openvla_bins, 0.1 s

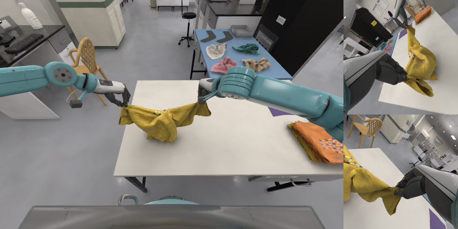R 127 -62 543, -3 52 85, -18 -84 51, 0, tips 15 40 125, 21 50 126, 5 48 126. L -202 -44 539, 10 56 82, -86 46 -21, 0, tips 14 -40 125, 22 -50 126, 5 -49 124. Base. Head 0 52. Camera 1446, 0 -62 -79

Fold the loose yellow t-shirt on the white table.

132 128 122 131 126 124 0 128 128 128 128 128 128 128 128 128 128 125 124 129 125 124 0 128 128 128 128 128 128 128 128 128 128 128 128 128 128
